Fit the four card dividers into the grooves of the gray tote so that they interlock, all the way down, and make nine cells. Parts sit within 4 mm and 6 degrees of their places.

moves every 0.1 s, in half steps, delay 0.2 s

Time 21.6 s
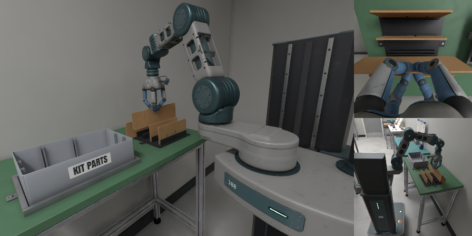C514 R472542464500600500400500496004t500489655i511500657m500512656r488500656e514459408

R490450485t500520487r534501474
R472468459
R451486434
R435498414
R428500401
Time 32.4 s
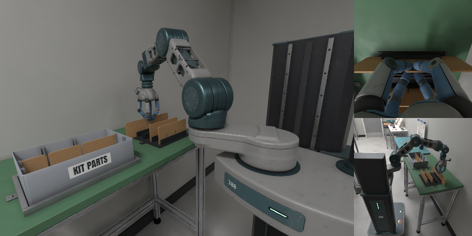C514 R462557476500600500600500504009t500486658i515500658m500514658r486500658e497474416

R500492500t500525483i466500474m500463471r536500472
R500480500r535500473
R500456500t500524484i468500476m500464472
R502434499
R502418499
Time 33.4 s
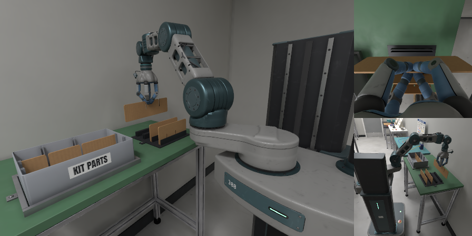C514 R463533476500600501600500506004t500489656i512500656m500511657r489500656e500470414

R472492425500436500500e504466445
R466498404500418500500e507462432
R463498394500408500500e505466429
R459500389499406498500e503472431
R459500389499406498500
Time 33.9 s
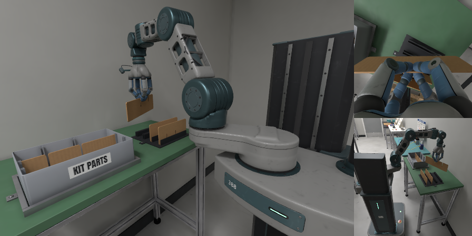C514 R456528458500600501582500557004t500489656i512500656m500511657r489500656e500463403

R460500391499406498500
R460498391500404500500
R460498391500404500500
R460500391499406498500
R460500391499406498500
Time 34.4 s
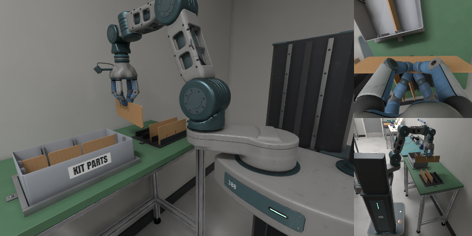C514 R445528428500600501508499600004t500489656i512500656m500511657r489500656e502457385

R460500391497406500500
R460498391497406500500
R460500391499406498500
R460502391500406500500
R463506394500408500500
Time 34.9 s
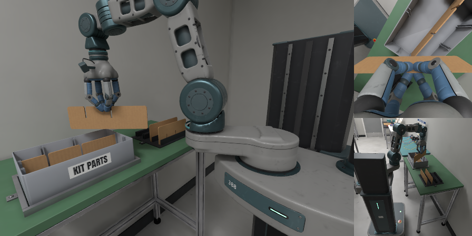C514 R434528399500600500428500569004t500489656i512500656m500511657r489500656e502455373

R465510402500414500500
R471518423497434500500
R481522448497456500500
R491516476498476501500
R498508491
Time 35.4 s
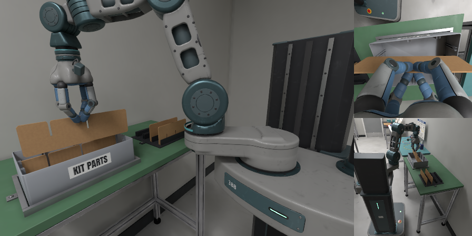C514 R425531374500600500400500503004t500489656i512500656m500511657r489500656e497456366

hold
Rt500524485m499464472r536500472
Rm499464472
Rm499464472
R498502501m499464472
R500504503m499464472
R499508506m499464472
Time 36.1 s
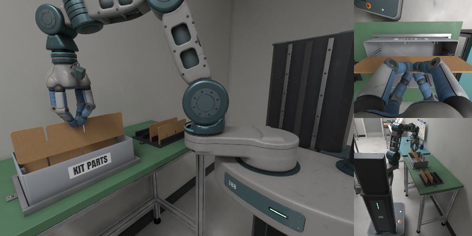C514 R425533372500600500400500496004t500489656i512500656m500511657r489500656e496457365

R499510506500502500500m499464472
R500510503m499464472
R500510500m499464472
R500510500m498464472
R500512500m498464472
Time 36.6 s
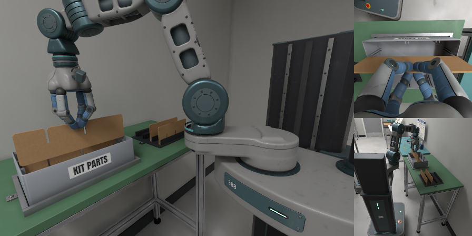C514 R425535373500600500400500497004t500489656i512500656m500511657r489500656e495457365

R500512500m498464472
R500508500m498464472
Rm498464472
Rm498464472
Rm498464472
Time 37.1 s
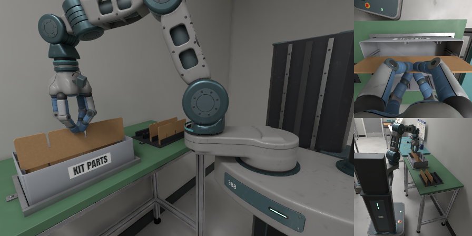C514 R425538373500600500400500497004t500489656i512500656m500511657r489500656e495457365

Rt499523485m498464472
R500502500t499523485m498464472
Rt499523485m498464472
R502508499m498464472
R502516499502500499500m498464472
R502526499m498464472
R500534497503500500500t499523485m498464472e494502505
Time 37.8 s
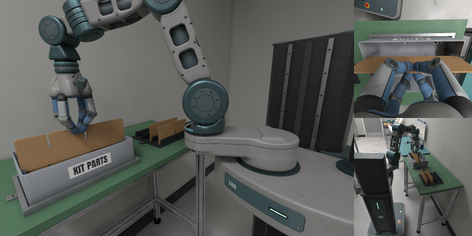C514 R425539373500600500400500497004t500489656i512500656m500511657r489500656e495457365

R500540497t499523485m498464471
R502544499t499523485m498464471
R500546500501500502500t499523485m498464472
R500544500t499523485m498464472
R502538499t499523485m498464472
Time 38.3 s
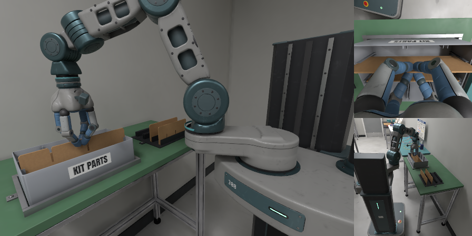C514 R425550372500600501400500497004t500489656i512500656m500511657r489500656e492458366

R502530499t499523485m498464471
R500518500t499523485m498464471
R500508500t499523485m498464472
R500504500t499523485m498464471
Rt499523485m498464471
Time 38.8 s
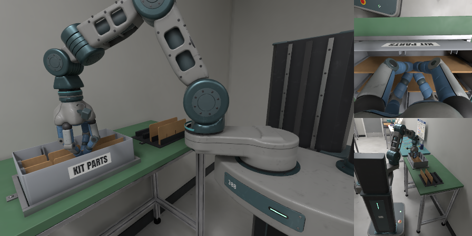C514 R425558372500600502400500497004t500489656i512500656m500511657r489500656e489459366

Rt499523485m498464471
Rt499523485m498464471
Rt499523485m498464471
Rt500512494i483500490m499480488r520500488
R500502500t500501500i499500500m500500501r500500501
Rt500498500i502500500m500502500r498500500
R500502500t500496499i504500499m500504499r496500499
hold
Ri503500500
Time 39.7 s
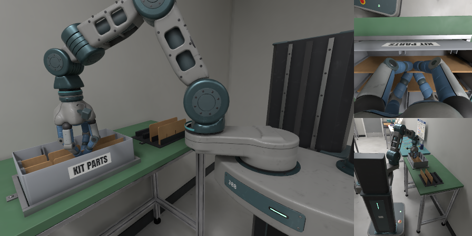C514 R425557372499600502400499497008t500486657i514500656m500513658r486500657e489459366

Rt500498500m500502500r498500500
R500494500t500495501i506500501m500506501r495500501
R500484500t500495501i504500501r494500501
R501464502499500498500t500496501i504500501
R501440502497500500500m500503500
R506438508
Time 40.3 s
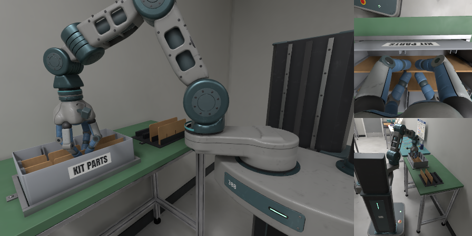C514 R425556372500600502400500497021t500480657i520500656m500520657r480500657e490459366

R517456517t500499500i501500501m500501500
R536478538499500498500
R560492562
R578498581
R589500590
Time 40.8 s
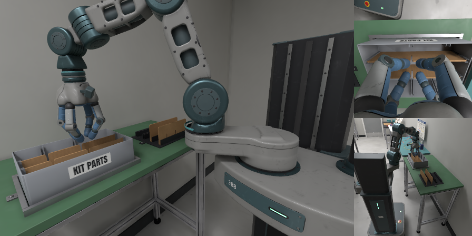C514 R429544376500600501400500497025t500478657i522500657m500522657r478500657e497456368

R591500593
R592500595
R592500595
R592500595500498497500
R591500593
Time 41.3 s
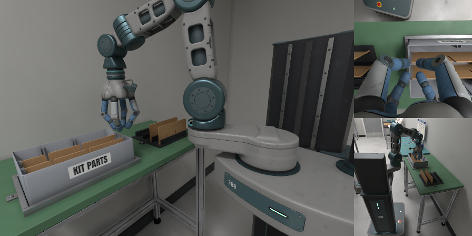C514 R452544400499600500400499497026t500478657i522500658m500522657r478500657e515453375

R591500593e548500531
R591504593
R591510593
R581518584
R568526568
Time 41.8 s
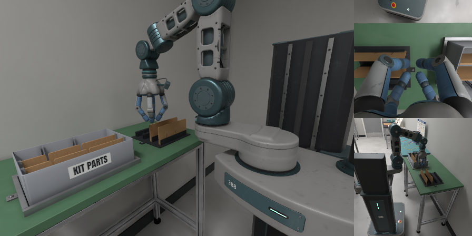C514 R477544426500600500400500496026t500478657i522500658m500522657r478500657e528453383

R547524549
R525516524
R509506508
R501502502
hold
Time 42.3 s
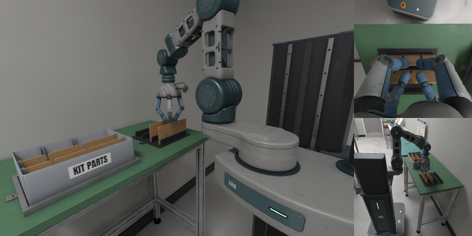C514 R492550441500600500400500496026t500478657i522500658m500522657r478500657e532453390

hold
hold
hold
R500506500
R500512500498498501500
R500524500
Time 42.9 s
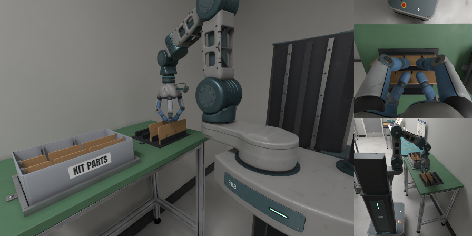C514 R492550442500600500400500496026t500478657i522500658m500522657r478500657e532453391

R500532500t500504500i495500500m500495500r505500500
R500526500
R500516500t500505500i495500500m500495500
R502508499t500505500i494500500m500495500r505500500
Rt500505500i495500500m500495500r505500500
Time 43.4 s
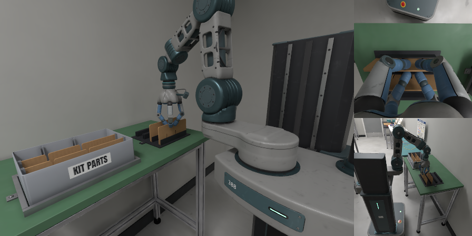C514 R492556442500600499400500495019t500481657i519500658m500519657r482500657e530453393

Rt500505500i494500500m500495500r505500500
Rt500505500i497500500m500497500r502500500
Rt500508495i485500492m500486492r514500492
Rt500517488i472500480m500472481r528500481
Rt500523483i463500470m500463471r537500471
Ri465500472r535500473
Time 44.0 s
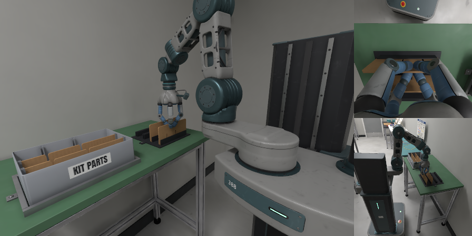C514 R492557442500600499400500495008t500487658i513500658m500514658r486500658e530453394

R500498500t500521486i466500473m500466473r534500474
R500492500
R500482500
R500458500
R500434500
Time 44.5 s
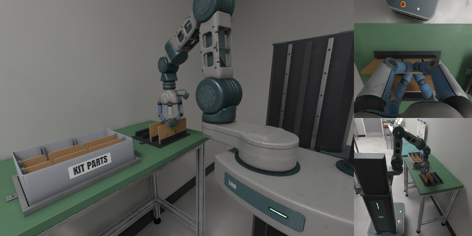C514 R492557442500600499400500495004t500489655i511500656m500512656r488500656e530453393

R500418500
R500414500
R497418497500498500500
R494430492500496500500
R477454478499484498500
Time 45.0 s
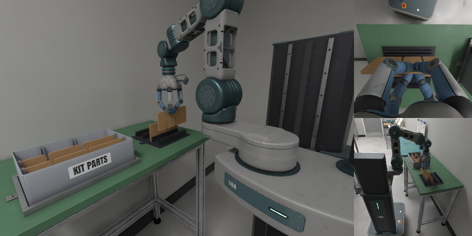C514 R492539442500600500400500495004t500489655i511500656m500512656r488500656e534453387

R456478461499472498500
R432494442500458500500
R415498427500446500500
R408500418500440500500
R405500417500438500500
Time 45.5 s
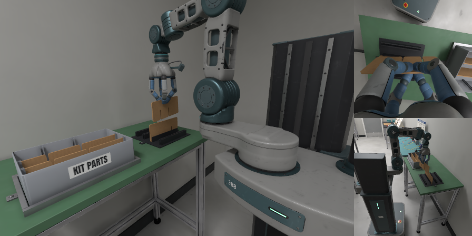C514 R484528434500600500403500475004t500489655i511500656m500512656r488500656e534453383

R406500416500438500500
R406500416500440500500
R405500417498440501500
R405500417498438501500
R406502416498438501500
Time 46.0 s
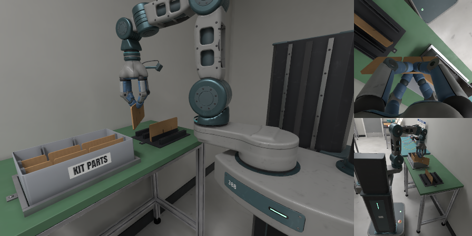C514 R458528412501600501431501427004t500489655i511500656m500512656r488500656e523453381

R406502416500440503500
R409506419500442503500
R417510426501446502500
R435518442500458500500
R456522461498472501500
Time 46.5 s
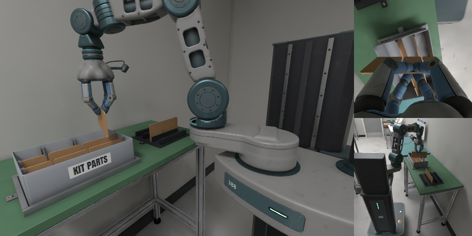C514 R433529390500600500481500402004t500489655i511500656m500512656r488500656e504455378

R478516482500486503500
R492508493500494503500
Rt500520487
hold
hold
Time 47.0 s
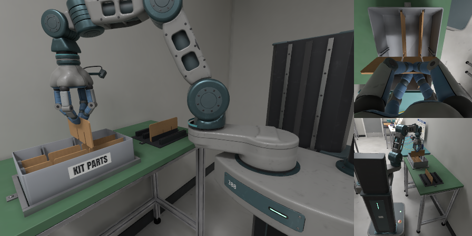C514 R423533380500600500505500400004t500489655i511500656m500512656r488500656e494459374

hold
R501500502
R501504502
R503508503
R503512503
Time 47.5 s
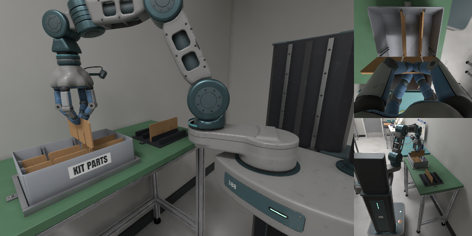C514 R423533380500600500505500400004t500489655i511500656m500512656r488500656e494459375

R500512503
R498512501
R500510500
R502510499
R500512500
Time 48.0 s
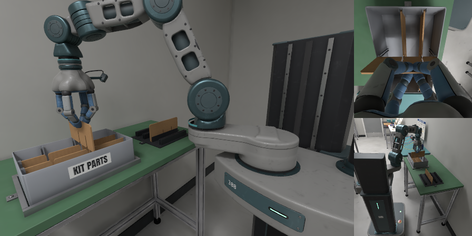C514 R423536381500600500505500400004t500489655i511500656m500512656r488500656e494459375

R500510500
hold
R500500500
R500500500
Rt500519488m499465473r534501474
hold
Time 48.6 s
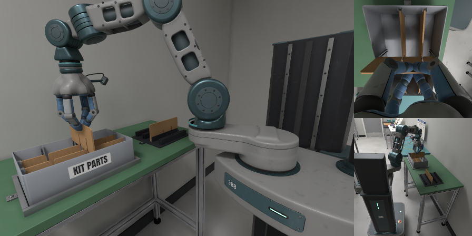C514 R423539381500600500505500400004t500489655i511500656m500512656r488500656e494459375

R500502500
R500508500
R500520500m499465473r534501474e495506509
R498530501499502498500m499465473r534501474
R500542503m499465473r534501474
R498552501497500497500i465501472m499465473r534501474
R500554500
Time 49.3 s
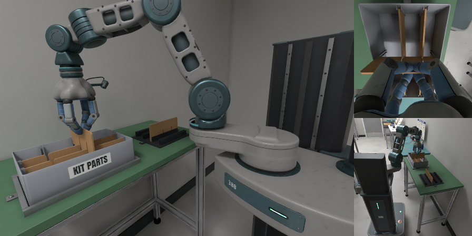C514 R423542381500600500505500400004t500489655i511500656m500512656r488500656e492460376

R500550503
R501542502
R500532500
R500520500
R500508500
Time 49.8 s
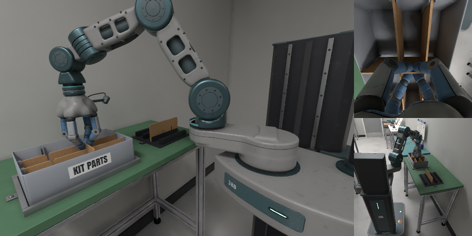C514 R423556381502600499505498400004t500489655i511500656m500512656r488500656e488463377

Ri465501472m499465472r534501474
hold
hold
R500500500
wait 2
Ri465501472m499465472r534501474
Rt500515492i472501481m499473481r527501482
Rt500505498i490500495m500490495r510500495
Rt500499500i501500500m500501500r499500500
R499502498t500497500i503500500m500503500r497500500
Rt500497499i503500499m500503499r497500499
hold
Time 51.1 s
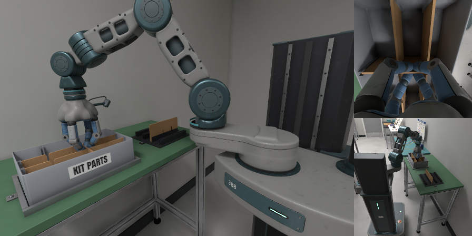C514 R423558381502600499505499400007t500487656i512500657m500513657r487500657e487463377

hold
Rr499500500
hold
hold
R500490500t500494502i506500501m500505501r494500502
R500478500r492500502
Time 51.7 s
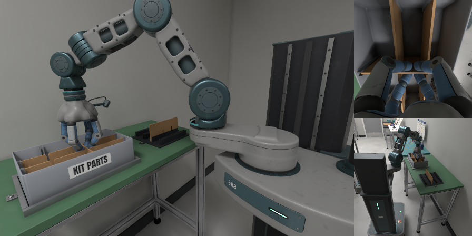C514 R422558381502600499505499400013t500484655i515500656m500516656r484500656e487463377

R500454500501500502500i506500501m500505501r494500502
R503438500503502503500
R509442508503506503500t500499500
R518460519501510502500
R534482542500524500500
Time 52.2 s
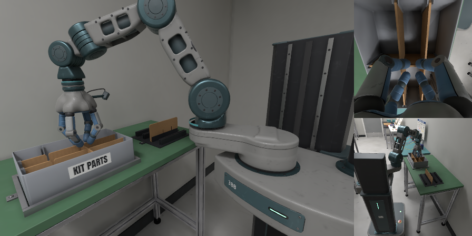C514 R423549381500600500504500400024t500479657i522500657m500521657r478500658e491461377

R553496565499538498500
R568498584499548498500
R577500592500552500500
R580500592502554499500
R580500595500556497500
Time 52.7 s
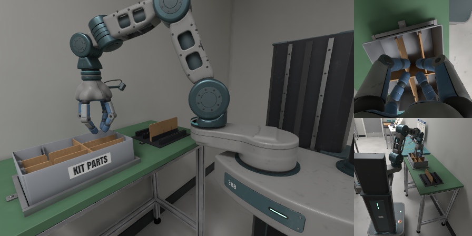C514 R433544394499600500478500403025t500478657i522500657m500522657r477500658e501457381

R578500596499556498500
R580500595500556500500
R580498592502556499500
R578500594502554499500
R580502595500554500500
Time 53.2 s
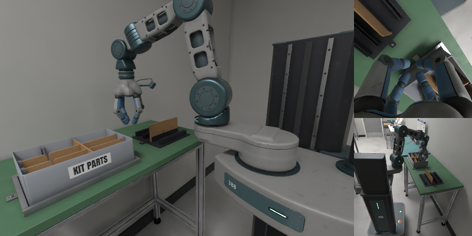C514 R455544420499600500432499427025t500478657i522500657m500522657r477500658e515454388

R580502595500556500500e529500536
R578508594500556500500
R573518590502552499500
R560524575502542499500
R547524555500532500500
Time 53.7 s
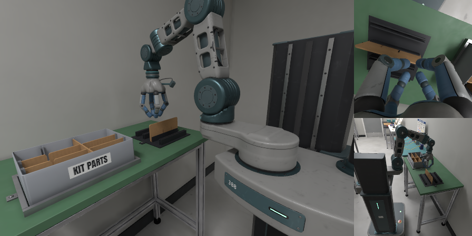C514 R476545445499600500405499470025t500478657i522500657m500522657r477500658e524454397

R528516531500520500500
R511508514
R501504502502502499500
hold
hold
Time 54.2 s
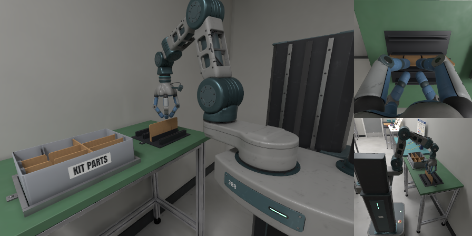C514 R487550458499600500400499495025t500478657i522500657m500522657r477500658e525455404

hold
R500504500
R500512500
R501524502
R500532500t500504500i495500500m500496500r506500499
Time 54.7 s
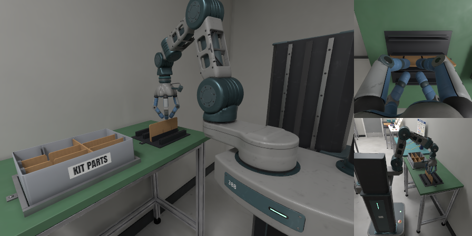C514 R487551458500600500400500496025t500478657i522500657m500522657r477500658e525455404

R500528500
R500516500t500504500i495500500m500496500r506500500
R500506500t500504500i495500500m500496500r504500500
Rt500504500i495500500m500496500r504500500
Rt500504500i495500500m500496500r505500500
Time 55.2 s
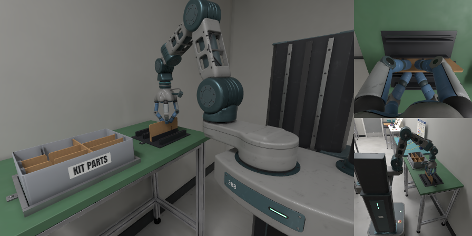C514 R487557458500600500400500496017t500482657i517500657m500518657r483500657e523456406

Rt500504500i495500500m500496500r505500500
Rt500501500i498500499m500499500r502500499
Rt500509495i484500491m500485492r515500491
Rt500518488i471500479m500472481r529500480
Rt500524483i463500471m500464472r536500471
Rt500522485m500466474r535500473
R500492500i465500473
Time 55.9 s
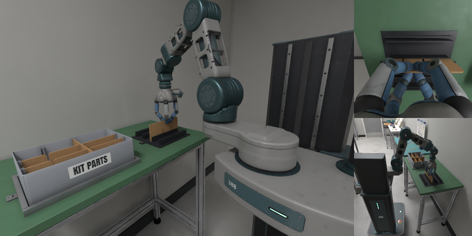C514 R487557458500600500400500495005t500488656i512500657m500512656r488500656e523456406

R500480500m500467475r534500474
R500456500
R500432500
R500416500
R499410498
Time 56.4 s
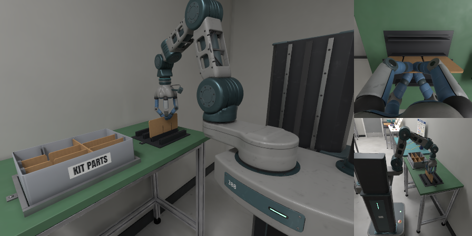C514 R487550458500600500400500496004t500489655i511500656m500512656r488500656e524456404

R497418497
R494432492499504498500
R479456474499512498500
R458480452500522500500
R438494427500534500500
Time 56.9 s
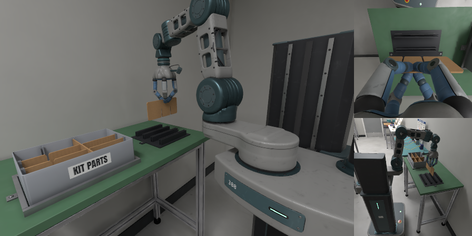C514 R486529457500600501400500498004t500489655i511500656m500512656r488500656e527454399

R424498410498542501500e477498459
R416500403498546501500e473500460
R418500402500546500500
R417500400500546500500
R417500400498546501500
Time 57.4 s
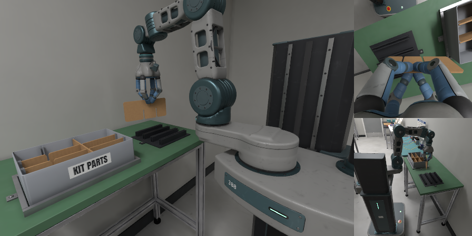C514 R468528435500600501405500533004t500489655i511500656m500512656r488500656e522453388

R416500403498546501500
R416500403498546501500
R418500402498548501500
R418500402498548501500
R416500403500546500500
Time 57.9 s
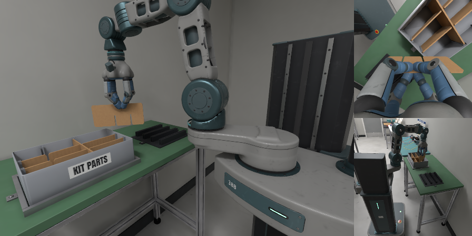C514 R445528409500600500428500569004t500489655i511500656m500512656r488500656e510454377

R416500403500546500500
R417500400500546503500
R418502402500546503500
R420506405500546503500
R424512412500542503500
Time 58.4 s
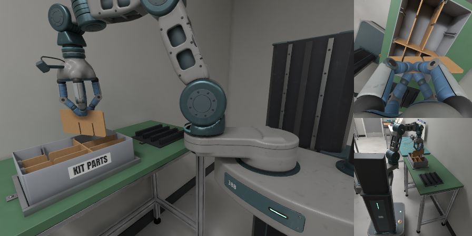C514 R423528382500600500464500593004t500489655i511500656m500512656r488500656e494457367

R441518430500534500500t500520487
R459520453500524500500
R478516476500512503500
R492510493
hold
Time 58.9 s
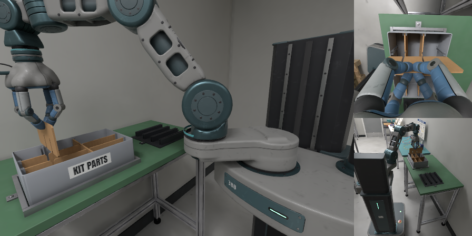C514 R407532363501600500494500600004t500489655i511500656m500512656r488500656e479465357

hold
hold
hold
R500502500
R501506502
